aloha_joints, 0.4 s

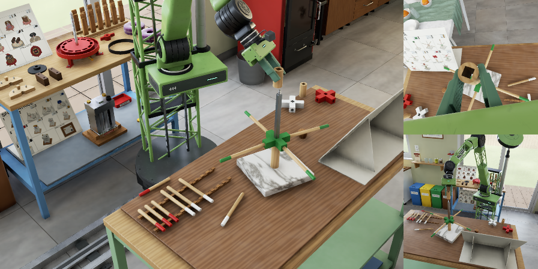R joints 5 23 98 53 33 -78, 929 37 1215, 58 39 -71, 56 -83 0, 28. Torso joints 588. Base. Camera 2073 -717 1972, -75 31 -58, 41 91 -4
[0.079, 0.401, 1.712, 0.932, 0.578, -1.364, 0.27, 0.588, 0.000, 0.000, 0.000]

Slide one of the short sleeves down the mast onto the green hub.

[0.073, 0.411, 1.710, 0.950, 0.559, -1.374, 0.00, 0.588, 0.000, 0.000, 0.000]
